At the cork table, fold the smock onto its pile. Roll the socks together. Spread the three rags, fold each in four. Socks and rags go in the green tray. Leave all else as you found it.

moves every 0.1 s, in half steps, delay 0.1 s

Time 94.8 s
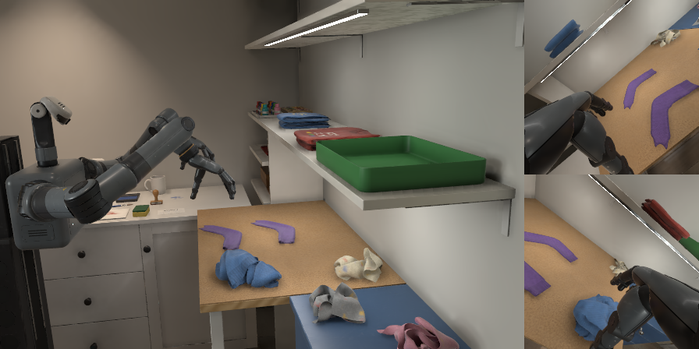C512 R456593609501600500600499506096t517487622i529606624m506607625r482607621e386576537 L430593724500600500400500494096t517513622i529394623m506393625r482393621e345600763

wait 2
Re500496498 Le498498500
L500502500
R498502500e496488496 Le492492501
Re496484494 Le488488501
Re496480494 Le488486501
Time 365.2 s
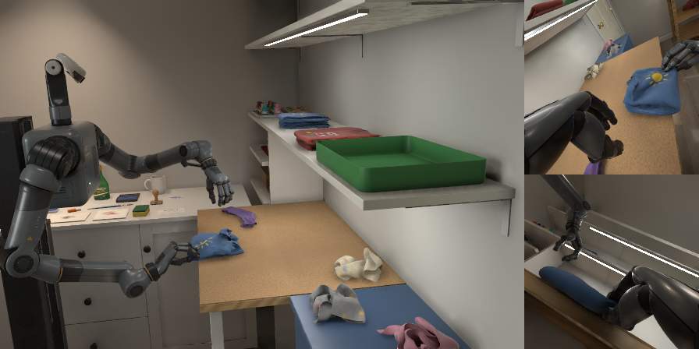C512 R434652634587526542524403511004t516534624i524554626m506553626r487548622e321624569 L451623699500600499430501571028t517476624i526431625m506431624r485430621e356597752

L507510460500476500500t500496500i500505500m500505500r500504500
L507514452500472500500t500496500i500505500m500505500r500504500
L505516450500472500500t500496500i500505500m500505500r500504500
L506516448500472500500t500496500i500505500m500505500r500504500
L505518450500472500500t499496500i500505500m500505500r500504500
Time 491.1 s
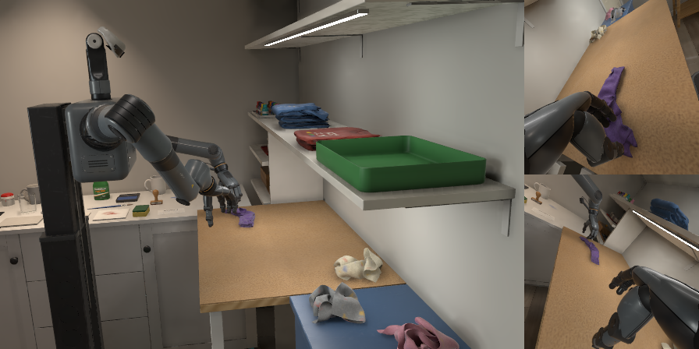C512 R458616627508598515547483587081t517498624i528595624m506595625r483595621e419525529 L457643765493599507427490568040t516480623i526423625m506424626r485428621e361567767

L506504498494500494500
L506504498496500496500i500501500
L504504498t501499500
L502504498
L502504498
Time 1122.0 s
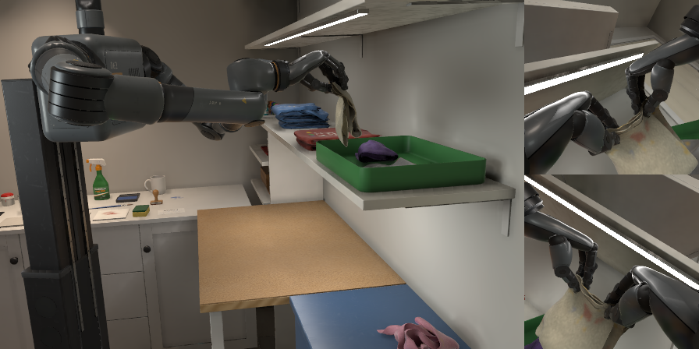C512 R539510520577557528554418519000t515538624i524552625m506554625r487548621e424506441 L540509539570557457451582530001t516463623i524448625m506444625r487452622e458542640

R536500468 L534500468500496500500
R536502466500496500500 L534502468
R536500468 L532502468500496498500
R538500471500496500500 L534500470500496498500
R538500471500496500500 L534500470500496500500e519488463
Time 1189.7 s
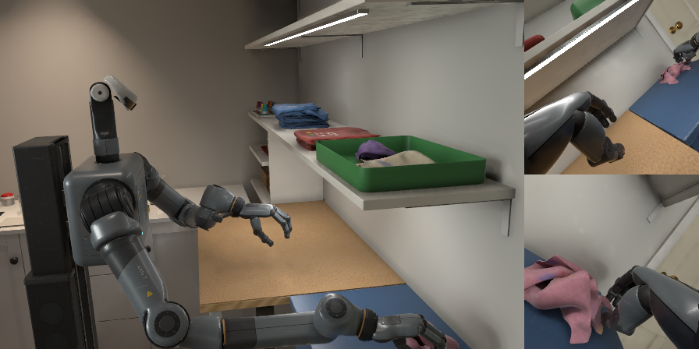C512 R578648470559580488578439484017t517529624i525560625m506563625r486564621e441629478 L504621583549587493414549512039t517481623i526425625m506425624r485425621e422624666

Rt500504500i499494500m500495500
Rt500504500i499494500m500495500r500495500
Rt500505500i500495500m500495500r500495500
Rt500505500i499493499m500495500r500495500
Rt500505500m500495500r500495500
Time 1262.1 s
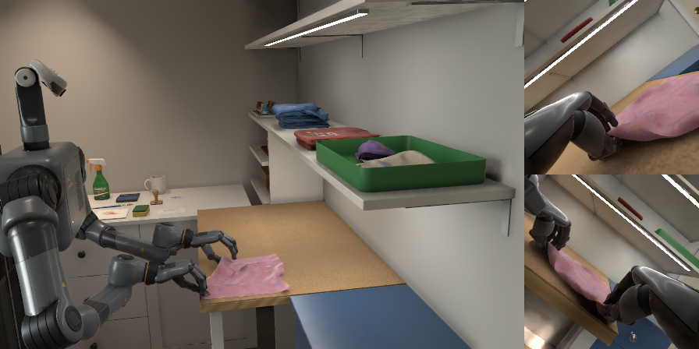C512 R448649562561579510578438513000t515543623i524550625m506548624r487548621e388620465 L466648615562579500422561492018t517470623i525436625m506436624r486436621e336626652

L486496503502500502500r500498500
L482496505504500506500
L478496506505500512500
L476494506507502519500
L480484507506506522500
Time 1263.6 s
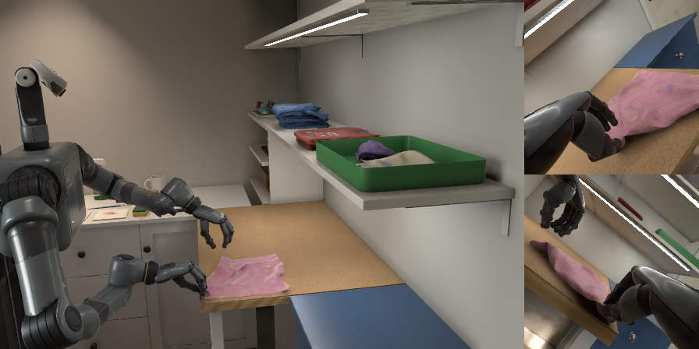C512 R448649562561579510578438513000t515543623i524550625m506548624r487548621e388620465 L458636616514599499402514516022t517472623i525434625m506434624r486434621e356599678

L517492483503506518500
L513496487501504512500
L509496491499502508500
L504498496
hold
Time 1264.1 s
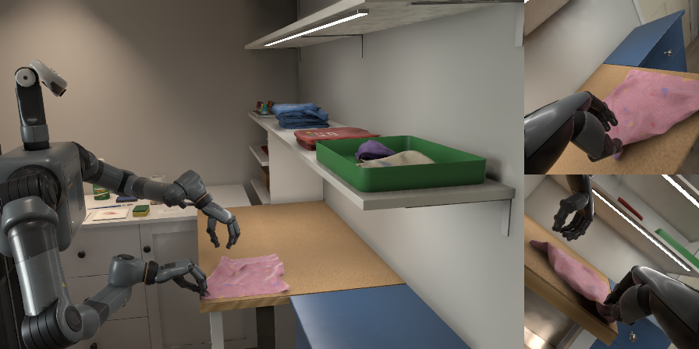C512 R449649562561579510578438513000t515543623i524550625m506548624r487548621e388620465 L461634612500600500402500520022t517472623i525434625m506434624r486434621e368597676

hold
L500500498t500503500i500497500m500497500r500497500
L498502496502498502500t500509500i501492500m500492500r499492500
L499504492502494502500t500514500i501487500m500487500r499489500
L499506490500492502500t500517500i502484500m500484500r499488500
L497508488500492502500t500518500i502482500m500483500r499486500
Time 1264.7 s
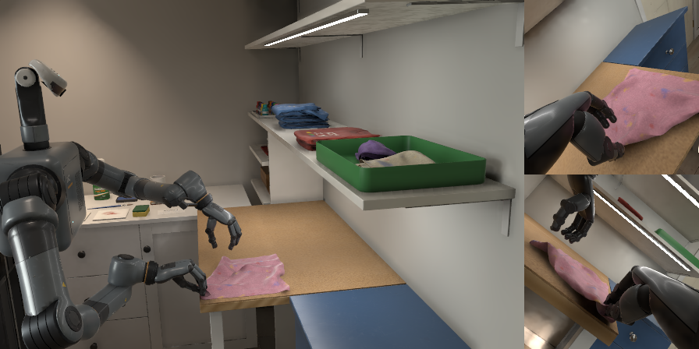C512 R449649562561579510578438513000t515543623i524550625m506548624r487548621e388620465 L461635611499600500401499517042t517483624i526424625m506424625r485425621e370598675

L497506490502492502500t500516500i502484500m500484500r499484500
L497506490500494502500r499486500
L497508490500494502500
L497510490502494502500
L499508492502494502500
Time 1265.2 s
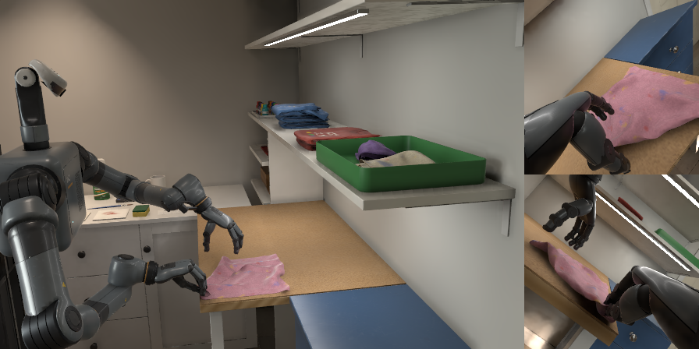C512 R448649562561579510578438513000t515543623i524550625m506548624r487548621e388620465 L460637608497600500401497511079t517501624i528405625m506405625r483406621e372600673

L499508492500494502500
L499510492500494502500
L498512494500496502500
L498512496
L498512498500498500500
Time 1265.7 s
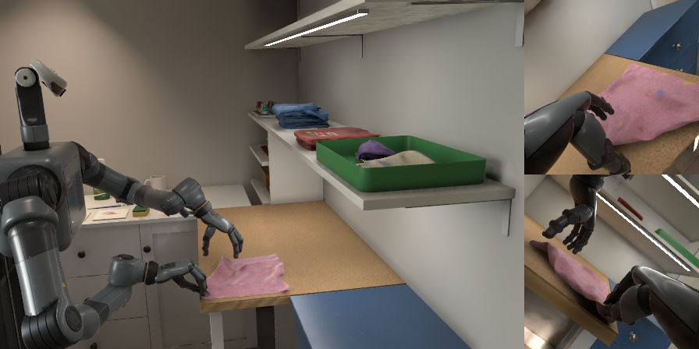C512 R448649562561579510578438513000t515543623i524550625m506548624r487548621e388620465 L460640606495600501400495506079t516501624i528405625m506405625r483405621e373603671

L500512498
L500512500
L498512500
L498514500
L500514500e500498500
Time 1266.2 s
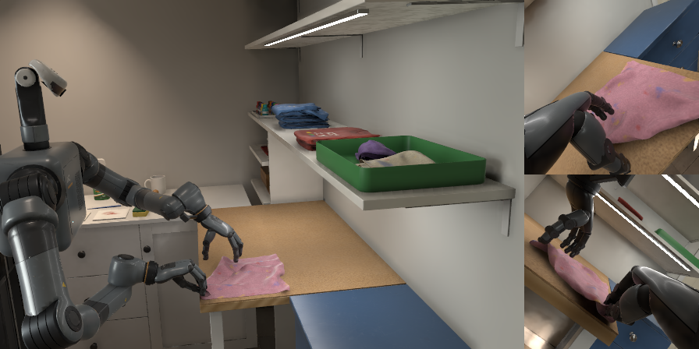C512 R449649562561579510578438513000t515543623i524550625m506548624r487548621e388620465 L460643606495600501400495505080t516501624i528405625m506405625r483405621e372604670

L500512500
L500510500
L500510500
L500506500
L500504500
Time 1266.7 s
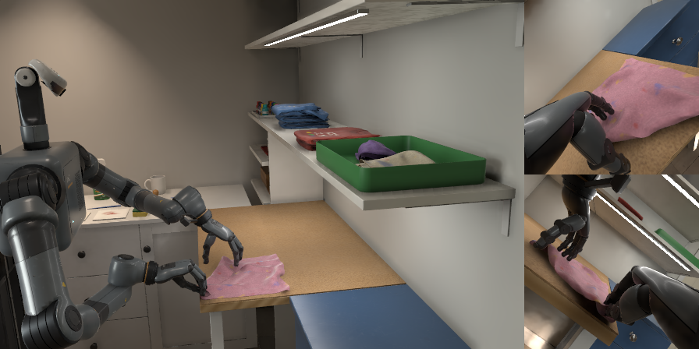C512 R448649562561579510578438513000t515543623i524550625m506548624r487548621e388620465 L460646606495600501400495505080t516501624i528405625m506405625r483405621e372604670

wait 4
L500500500
L500502500
L500504500
hold
L498502500
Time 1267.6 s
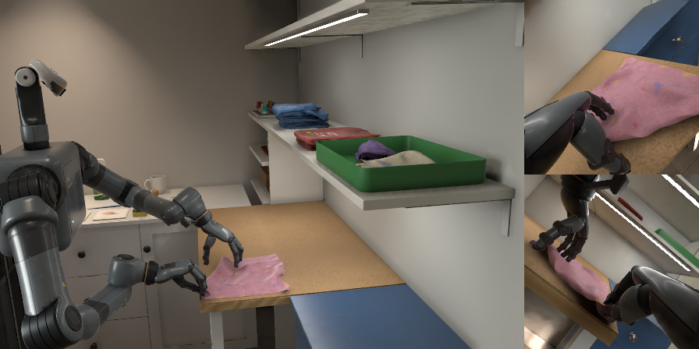C512 R448649562561579510578438513000t515543623i524550625m506548624r487548621e388620465 L460647606495600501400495505080t516501624i528405625m506405625r483405621e372605670

hold
hold
hold
hold
L500502500
hold
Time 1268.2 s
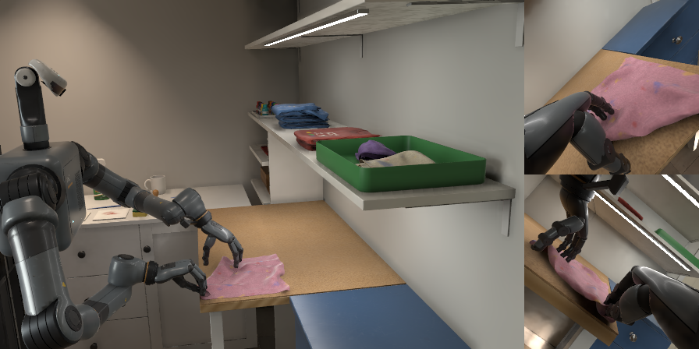C512 R448649562561579510578438513000t515543623i524550625m506548624r487548621e388620465 L460648606495600501400495505080t516501624i528405625m506405625r483405621e372605670

L500504498
hold
L500504500
hold
hold
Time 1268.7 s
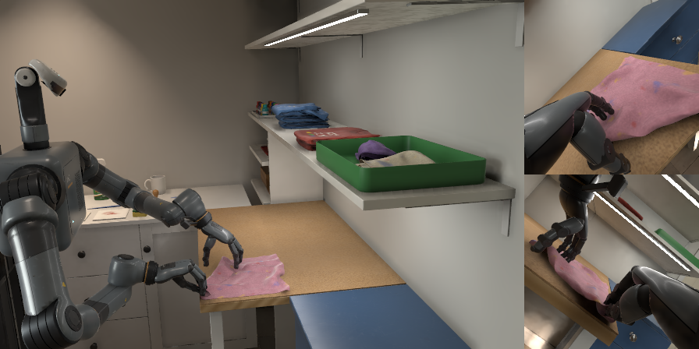C512 R448649562561579510578438513000t515543623i524550625m506548624r487548621e388620465 L460648606495600501400495505080t516501624i528405625m506405625r483405621e372605670

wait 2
L500502500
hold
L500502500
L500502500
L498504500
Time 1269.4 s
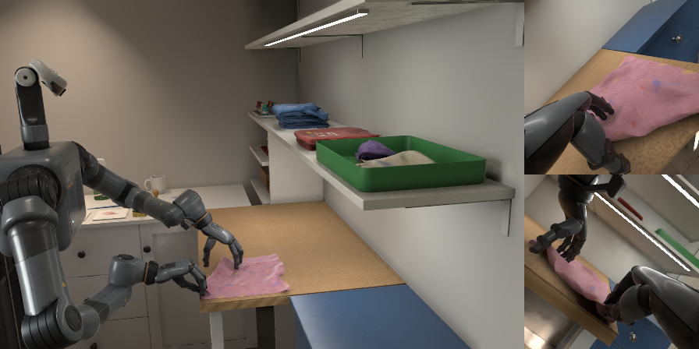C512 R448649562561579510578438513000t515543623i524550625m506548624r487548621e388620465 L460649606495600501400495505080t516501624i528405625m506405625r483405621e371605669

hold
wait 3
L500502500
hold
L500502500
L500502500
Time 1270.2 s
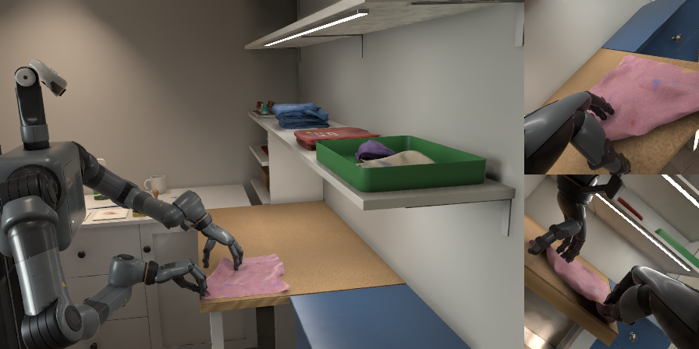C512 R448649562561579510578438513000t515543623i524550625m506548624r487548621e388620465 L460650606495600501400495505080t516501624i528405625m506405625r483405621e371606669

L500504500
hold
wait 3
L500502500
hold
L500502500
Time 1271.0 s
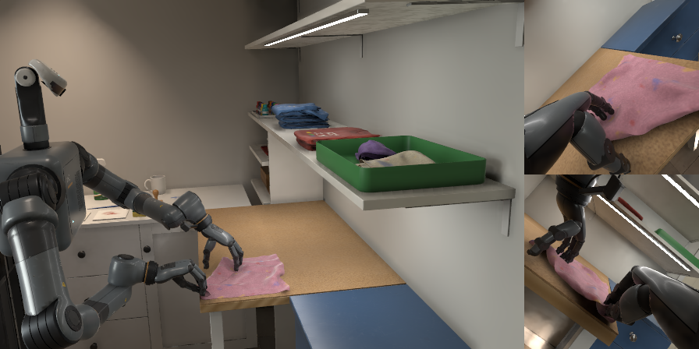C512 R448649562561579510578438513000t515543623i524550625m506548624r487548621e388620465 L460650606495600501400495505079t516501624i528405625m506405624r483405621e371606669

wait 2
L498502500
L492502501m500499500
L486502503
L482502505
L482502505m500502501
L482502505i500501500
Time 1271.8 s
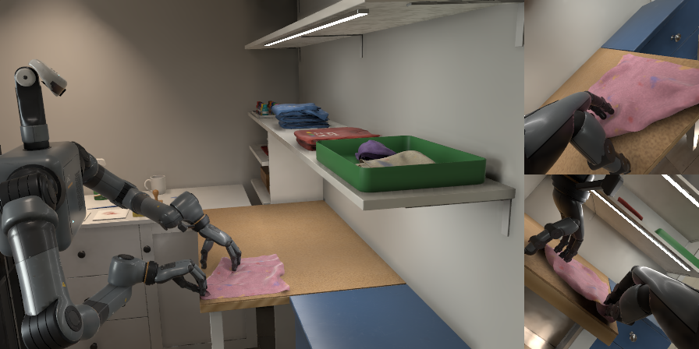C512 R449649562561579510578438513000t515543623i524550625m506548624r487548621e388620465 L457651606496600501400496505081t516501624i528405625m506403624r483405621e369606670

L482502503m500503501
L484502503m500504500
L484502503
L482502505m500504500
L482502505m500504500
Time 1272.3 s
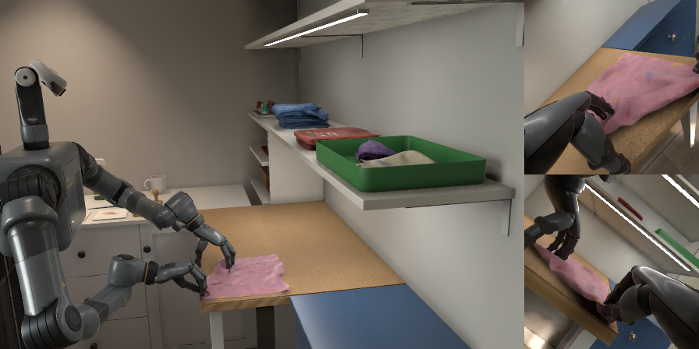C512 R448649562561579510578438513000t515543623i524550625m506548624r487548621e388620465 L453651607496600501400496505080t516501624i528405625m506404625r483405621e365605672

L482502505
L482502503
L484502503
L484502505
L482502505
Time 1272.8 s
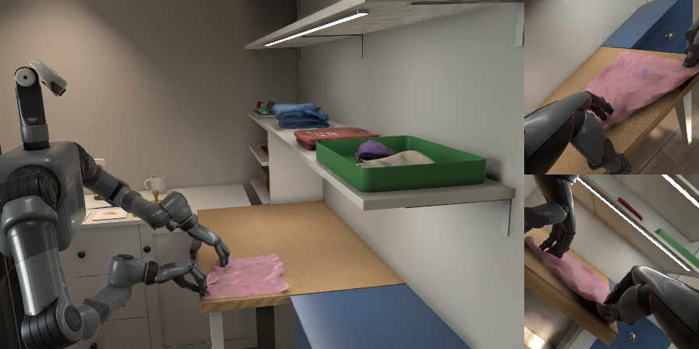C512 R448649562561579510578438513000t515543623i524550625m506548624r487548621e388620465 L448651608496600500400496505079t516501624i528405625m506406624r483405621e361604674

L484502503m500501500
L490502501
Lm500501501
Lm500501501
Lm500501501
hold
